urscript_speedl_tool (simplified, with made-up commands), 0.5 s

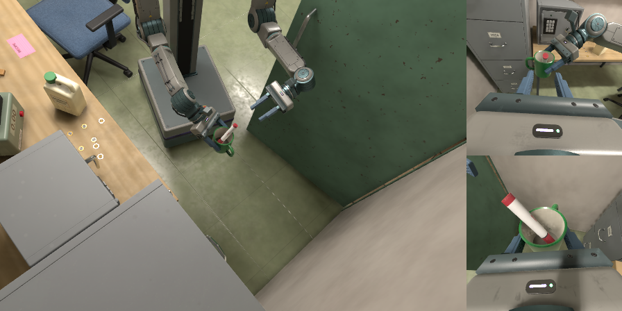R 152 1194 570, 74 53 -42, -49 0 -87, 73. L 268 1107 648, -77 38 -51, -55 0 83, 44. Camera 2057, 15 91 39, 99 -16 0

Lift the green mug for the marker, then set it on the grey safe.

right: speedl(in_tool([0.044, 0.187, -0.134, -0.18, 0.00, 0.12]), a=5)
right: rq_move(108)
left: speedl(in_tool([0.001, 0.000, 0.000, 0.00, 0.00, 0.00]), a=5)
left: rq_move(154)
